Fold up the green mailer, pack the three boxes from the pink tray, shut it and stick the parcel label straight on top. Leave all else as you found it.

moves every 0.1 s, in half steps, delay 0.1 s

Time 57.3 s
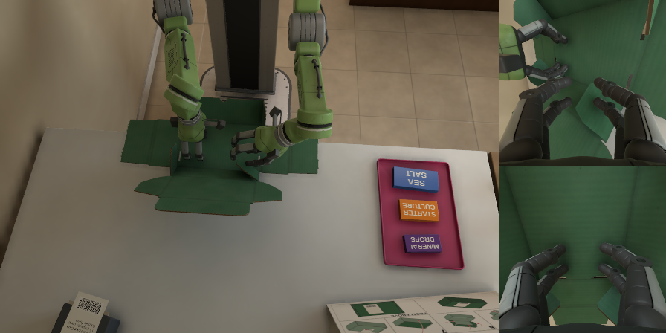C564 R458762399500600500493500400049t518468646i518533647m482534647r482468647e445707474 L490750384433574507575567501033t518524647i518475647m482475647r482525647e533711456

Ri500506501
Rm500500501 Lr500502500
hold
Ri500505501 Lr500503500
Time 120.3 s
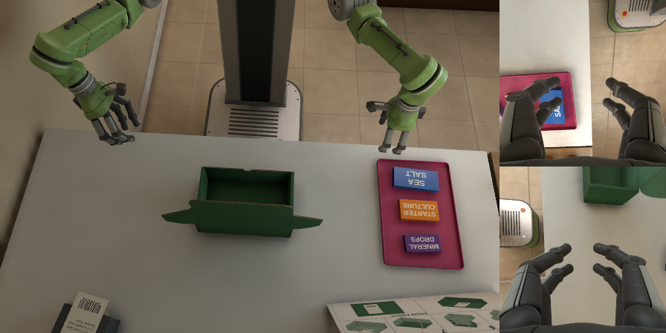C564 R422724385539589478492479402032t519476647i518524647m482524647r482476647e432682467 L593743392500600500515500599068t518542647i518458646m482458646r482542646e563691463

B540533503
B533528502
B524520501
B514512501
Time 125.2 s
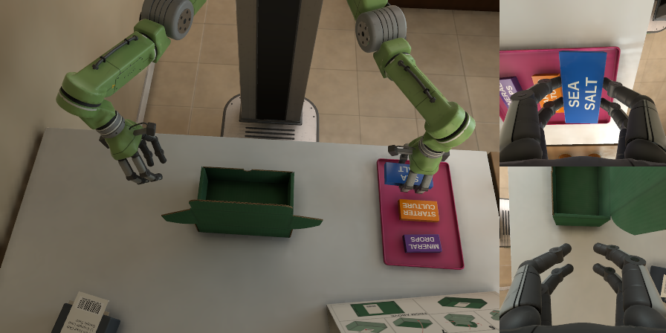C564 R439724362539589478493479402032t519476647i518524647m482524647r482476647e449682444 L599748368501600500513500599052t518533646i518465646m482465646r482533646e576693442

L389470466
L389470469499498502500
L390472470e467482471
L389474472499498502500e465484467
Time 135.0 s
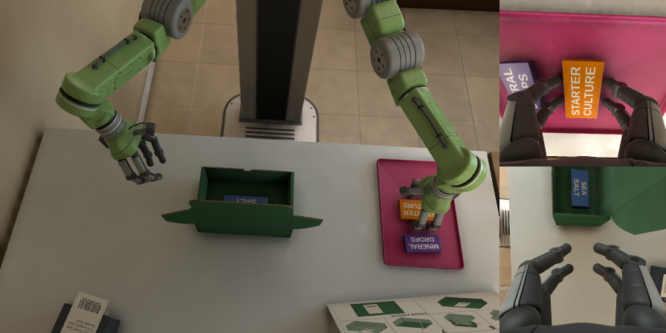C564 R439724362539589478493479402032t519476647i518524647m482524647r482476647e449682444 L609762349500600500506500600066t518541647i518459647m482459647r482541646e584693422

Lt500497500i500503500m500503500r500497500
Lt500495500i500505500m500505500r500495500
Lt500495500
Lt500495500i500505500m500505500r500495500
Lt500495500i500505500m500505500r500495500
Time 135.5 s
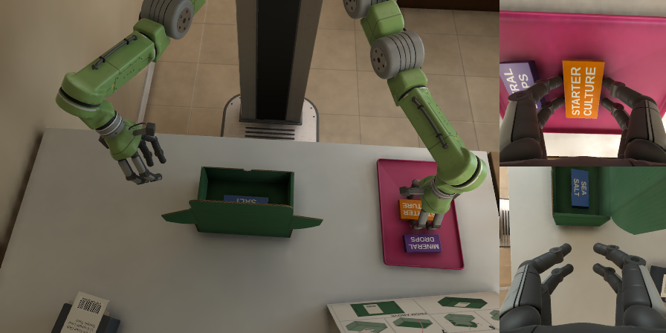C564 R439724362539589478493479402032t519476647i518524647m482524647r482476647e449682444 L609762349500600500506500600059t518537647i518462647m482462647r482538646e584693422

Lt500495500i500505500m500505500r500495500
Lt500495500i500505500m500505500r500495500
Lt500500499i500501500m500501500r500495500
Lr500499500
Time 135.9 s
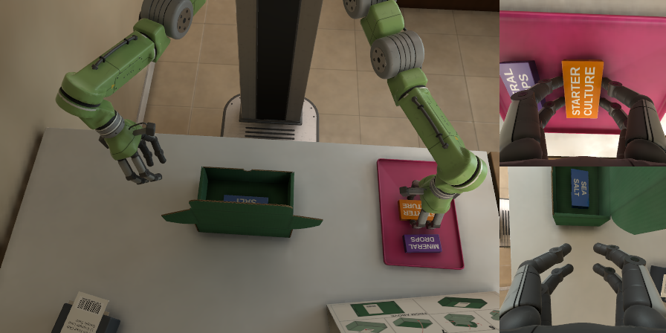C564 R439724362539589478493479402032t519476647i518524647m482524647r482476647e449682444 L609762349500600500506500600052t518533647i518465647m482465647r482534646e584693422

Lt500490498i500513498m500513498r500488498
Lt500481495i500526493m500526493r500476494
Lt500474492i500535488m500536487r500466488
Lm500535488r500468489
Lm500533489
Li500533489
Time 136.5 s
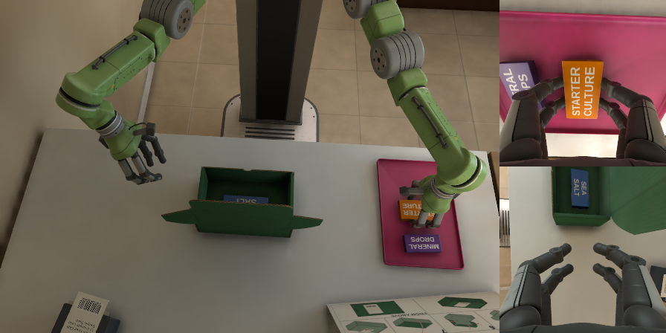C564 R439724362539589478493479402032t519476647i518524647m482524647r482476647e449682444 L609762349500600500506500600048t518531646i518467646m482468646r482531646e584693422

Lt500477493
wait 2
L497494503
Re500498497 L489458504e494496500
L472420505
L437420505
L406444507
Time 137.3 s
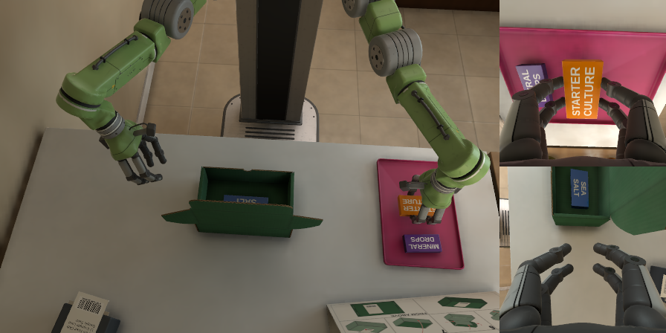C564 R439724362539589478493479402032t519476647i518524647m482524647r482476647e449681444 L605751349500600499506501600048t518531646i518467646m482468646r482531646e582692424

L390462507
L386468506
L387472504
L388472506
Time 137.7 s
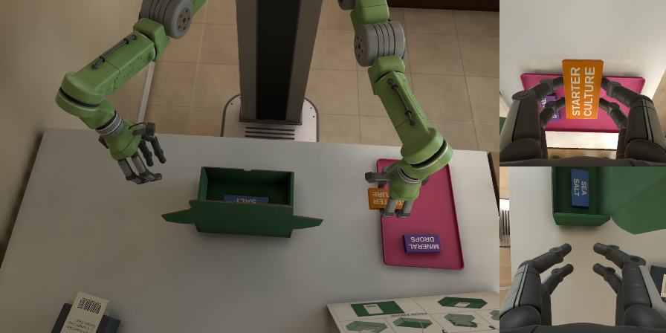C564 R439724362539589478493479402032t519476647i518524647m482524647r482476647e449681444 L582743350501600499506501600048t518531646i518467646m482468646r482531646e573690427

Re500498497 L387474507e459488498
L386474506e459490496
L386482506
L386488506500502503500
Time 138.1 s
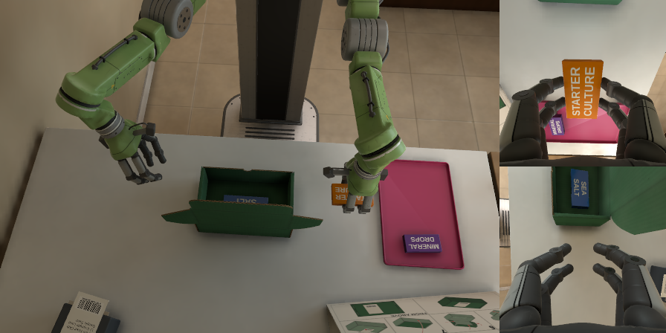C564 R439724362539589478493479402032t519476647i518524647m482524647r482476647e449681444 L557738351501600499506500600048t518531646i518467646m482468646r482531646e564687428

L386494506
L386496506
L386500506502500501500
L387498504
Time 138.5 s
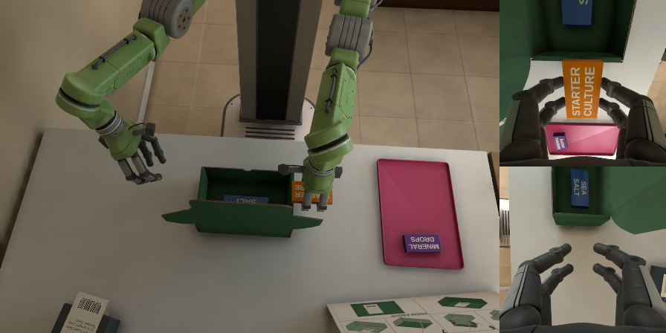C564 R439724362539589478493479402032t519476647i518524647m482524647r482476647e449681444 L532737352500600500507500600048t518531646i518467646m482468646r482531646e554684427

L387498504
L388498506
L388498506
L397498505
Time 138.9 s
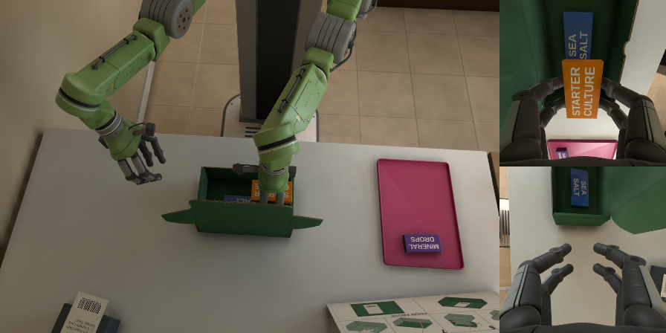C564 R439724362539589478493479402032t519476647i518524647m482524647r482476647e449681444 L507738353501600501507499600048t518531646i518467646m482468646r482531646e543680423

L429498505
L466496502
L490498502
hold
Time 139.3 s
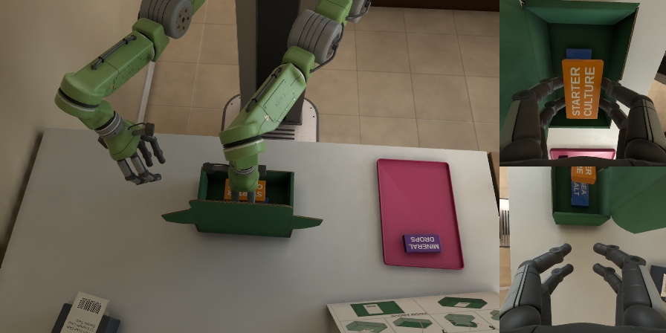C564 R438724362539589478493479402032t519476647i518524647m482524647r482476647e449681444 L494737354500600501507499600048t518531646i518467646m482468646r482531646e534676420

hold
hold
hold
hold
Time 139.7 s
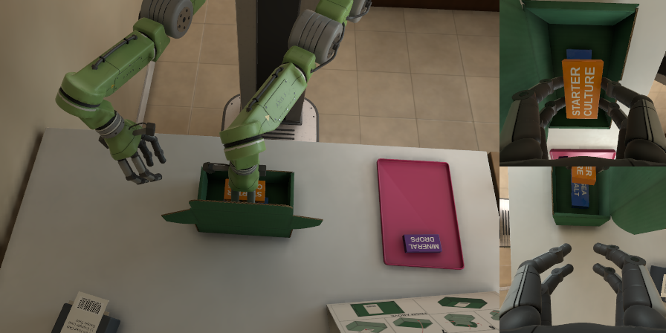C564 R439724362539589478493479402032t519476647i518524647m482524647r482476647e449681444 L494738354500600500507500600048t518531646i518467646m482468646r482531646e534676420

Re498510496 Le500510500
L506498502
hold
hold
